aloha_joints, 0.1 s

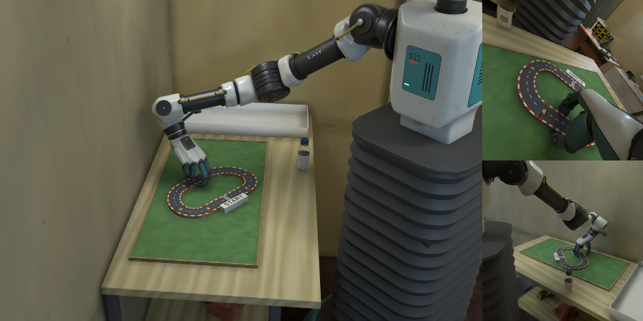R joints 25 48 48 74 -103 -123, 325 -536 708, -1 0 -100, -8 100 0, 45, tips 15 17 124, 24 77 125, 6 77 125, -10 41 60, -22 40 54. Torso joints 313. Base. Camera 1141 624 1636, -55 -65 -52, -76 65 1
[0.428, 0.831, 0.840, 1.296, -1.792, -2.148, 0.47, 0.015, 0.017, 0.124, 0.024, 0.077, 0.125, 0.006, 0.077, 0.125, -0.010, 0.041, 0.060, -0.022, 0.040, 0.054, 0.313, 0.000, 0.000, 0.000]

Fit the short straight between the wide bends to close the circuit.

[0.416, 0.840, 0.862, 1.311, -1.796, -2.134, 0.48, 0.015, 0.017, 0.124, 0.024, 0.078, 0.125, 0.007, 0.078, 0.125, -0.010, 0.041, 0.064, -0.022, 0.040, 0.057, 0.313, 0.000, 0.000, 0.000]
